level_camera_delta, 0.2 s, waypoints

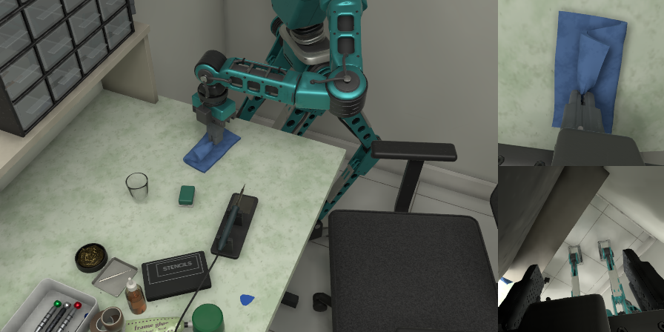R -310 677 1207, 0 100 0, -36 0 93, 94. L -88 916 967, -1 100 0, -78 -1 62, 3. Camera 1710, 0 73 69, 100 1 0

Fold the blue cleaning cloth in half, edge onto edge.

R500500500 L500500500500500499528
